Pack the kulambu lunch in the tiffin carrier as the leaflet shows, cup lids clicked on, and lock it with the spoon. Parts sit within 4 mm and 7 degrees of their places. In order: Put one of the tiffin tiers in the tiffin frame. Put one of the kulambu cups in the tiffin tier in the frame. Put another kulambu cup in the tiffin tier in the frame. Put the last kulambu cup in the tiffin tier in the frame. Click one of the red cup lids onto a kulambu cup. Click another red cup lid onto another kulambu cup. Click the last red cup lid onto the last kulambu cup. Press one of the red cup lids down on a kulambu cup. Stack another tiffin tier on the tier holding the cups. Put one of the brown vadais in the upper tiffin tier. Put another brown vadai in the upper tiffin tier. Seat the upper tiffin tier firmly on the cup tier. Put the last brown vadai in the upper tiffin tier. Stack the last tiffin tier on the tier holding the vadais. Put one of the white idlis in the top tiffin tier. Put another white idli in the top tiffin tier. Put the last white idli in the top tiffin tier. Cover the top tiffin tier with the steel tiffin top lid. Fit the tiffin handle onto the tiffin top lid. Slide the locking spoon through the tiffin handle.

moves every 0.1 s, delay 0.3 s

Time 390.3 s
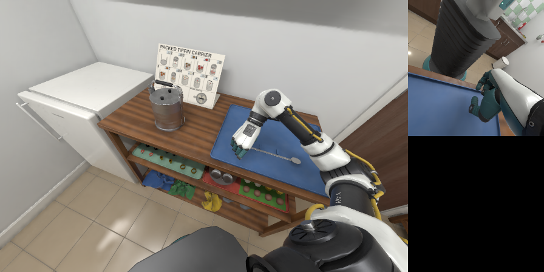C547 R544611328500600500437500422007t517531607i518563608m506543574r490540566l479539560e600581287 E475540

B474461525
B474461525
B473461525
B472460525
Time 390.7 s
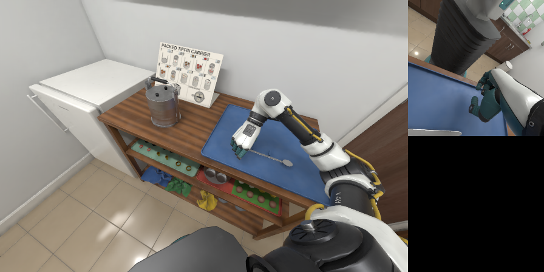C547 R544611328500600500437500422007t517531607i518563608m506543574r490540566l479539560e600581287 E475540

B473460525
B473460525
B474462524
B475463523
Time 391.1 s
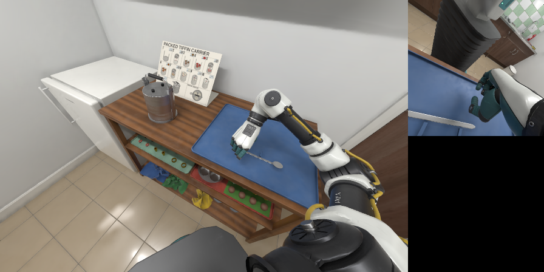C547 R544611328500600500437500422007t517531607i518563608m506543574r490540566l479539560e600581287 E475540

B476464522
B478467521
B479469520
B480471518
